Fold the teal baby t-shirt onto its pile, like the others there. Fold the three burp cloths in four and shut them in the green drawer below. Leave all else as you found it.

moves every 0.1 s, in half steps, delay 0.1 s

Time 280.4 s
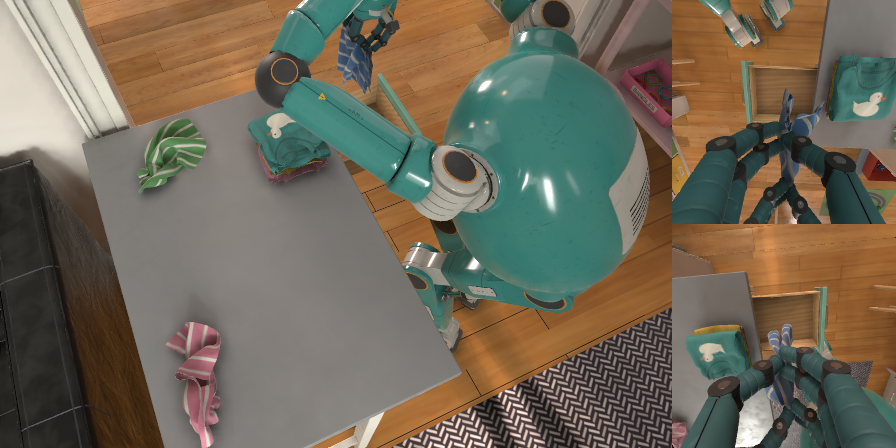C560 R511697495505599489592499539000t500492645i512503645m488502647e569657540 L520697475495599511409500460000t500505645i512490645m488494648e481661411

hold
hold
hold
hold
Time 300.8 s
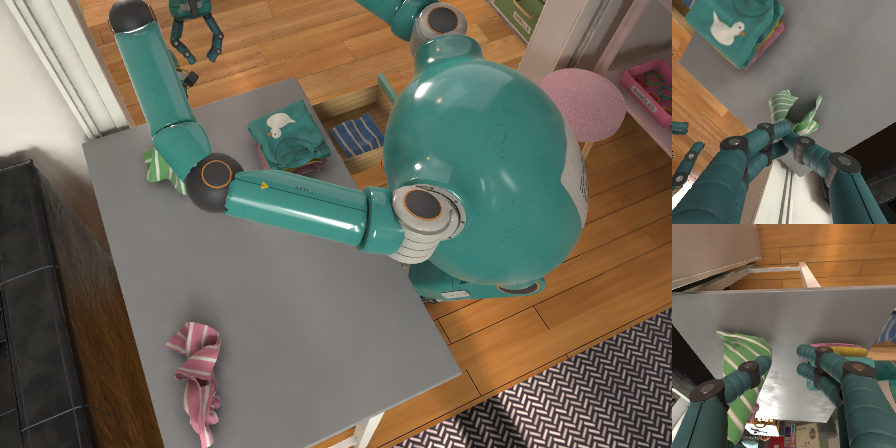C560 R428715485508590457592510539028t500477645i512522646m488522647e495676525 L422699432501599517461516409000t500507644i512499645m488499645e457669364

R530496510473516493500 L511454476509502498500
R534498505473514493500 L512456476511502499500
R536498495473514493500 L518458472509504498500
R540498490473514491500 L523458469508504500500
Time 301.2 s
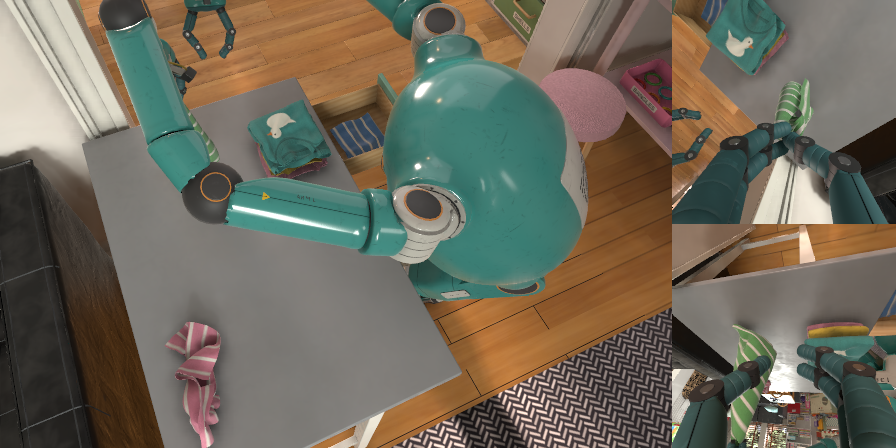C560 R436714486506579439596512526028t500477645i512522646m488522647e504680535 L425690427502597524459523412000t500507644i512499645m488499645e458667357

R542498482473514491500 L527458468508502500500
R544498474473514493500 L530460465509502498500
R546500467473516493500 L535462462509502498500e509492451
R549500463473516493500 L539464461509502498500e512492447
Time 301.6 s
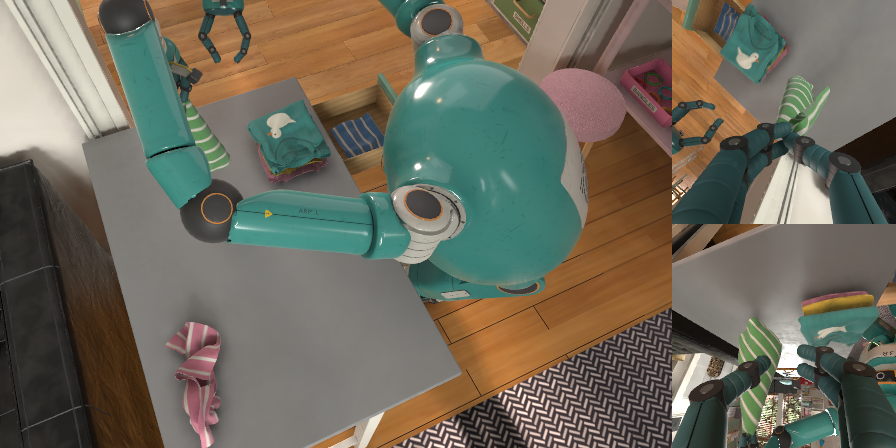C560 R445713480503566425599510512028t500477645i512522646m488522647e515683543 L431681420502595530458528414000t500507644i512500645m488499645e459665347

R551500458473514493500 L542466459509504498500e514492446
R550500451473514493500 L544470458509504498500
R552500445473514493500 L547470455509502498500
R550500443473514493500 L550474453509502498500
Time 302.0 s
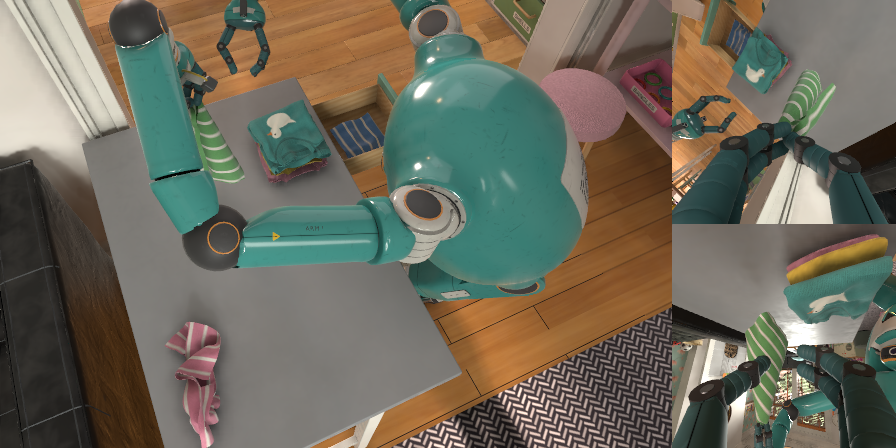C560 R456713469497550413600506500028t500477645i512522646m488522647e526685549 L441674411503593536456534417000t500507644i512500645m488499645e462664335

R546500444475514493500 L549478457509504498500
R541502447479512494500e532498511 L545482462506504500500
R531502461485508496500e517496505 L532486471504502499500
R521500475490504497500 L522492481504500499500
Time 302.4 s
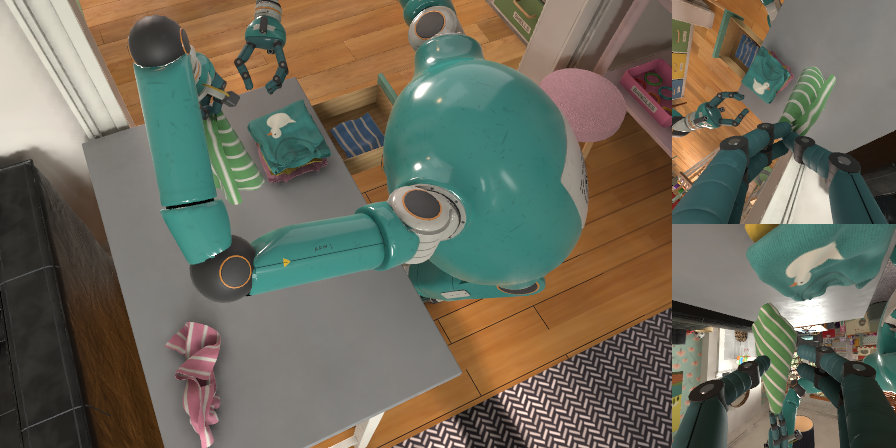C560 R464713458491536407600501490028t500477645i512522646m488522647e533684551 L451670403504591541455538420000t500507644i512500645m488499645e466665325

R509500488494502498500 L510498492
L503500497
hold
hold
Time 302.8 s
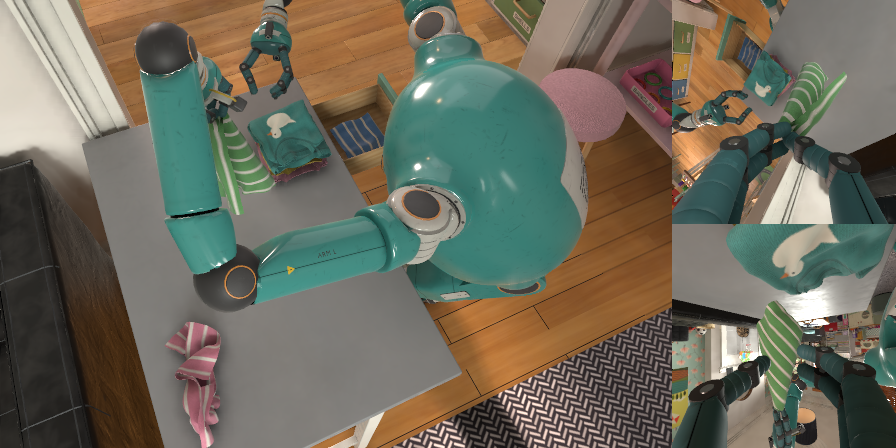C560 R465713457490534407599500489028t500477645i512522646m488522647e533684551 L452670402504591542455539420000t500507644i512500645m488499645e467665324

hold
B499499506
B498498519
B497496534
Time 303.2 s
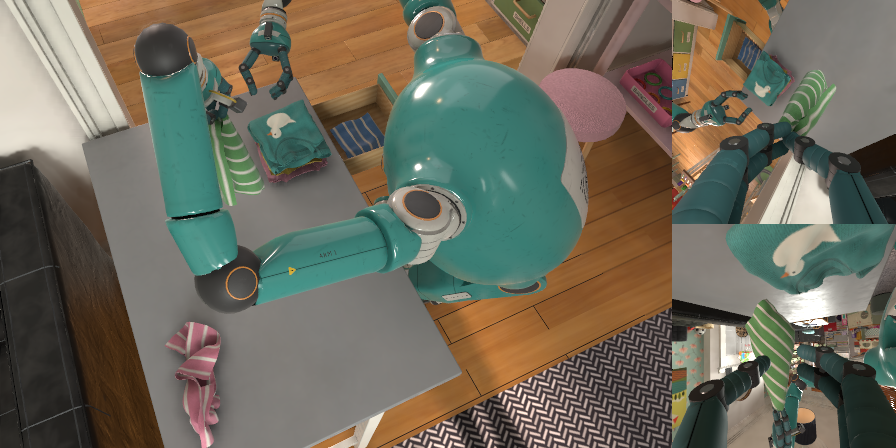C560 R465713454492534406600500492028t500477645i512522646m488522647e530685551 L453670399503591542457539419000t500507644i512500645m488499645e470665322

B496495547
B495494558
B495493566
B494492571
